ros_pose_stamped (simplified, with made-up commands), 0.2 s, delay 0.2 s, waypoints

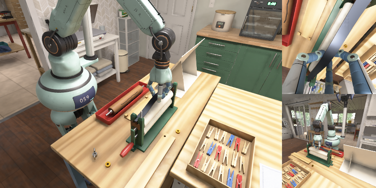R 504 93 171, 2 -2 -100, 100 1 2, 21, tips 0 -20 146, 15 10 146, -15 10 146. Base. Camera 754 -429 598, -45 68 -58, 83 56 2
pose: {position: {x: 0.5037, y: 0.0932, z: 0.1712}, orientation: {x: 0.704, y: 0.710, z: 0.000, w: 0.015}}
gripper: {position: 0.0213}
thumb: {thumb_x: 0.0000, thumb_y: -0.0199, thumb_z: 0.1461}
index: {index_x: 0.0151, index_y: 0.0096, index_z: 0.1460}
middle: {middle_x: -0.0154, middle_y: 0.0097, middle_z: 0.1458}
base: {forward: 0.0000, left: 0.0000, turn_left: 0.000}

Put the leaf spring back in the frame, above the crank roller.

pose: {position: {x: 0.5037, y: 0.0932, z: 0.1662}, orientation: {x: 0.704, y: 0.710, z: 0.001, w: 0.015}}
gripper: {position: 0.0447}
thumb: {thumb_x: 0.0000, thumb_y: -0.0317, thumb_z: 0.1472}
index: {index_x: 0.0274, index_y: 0.0157, index_z: 0.1471}
middle: {middle_x: -0.0277, middle_y: 0.0159, middle_z: 0.1468}
base: {forward: -0.0003, left: 0.0000, turn_left: 0.000}
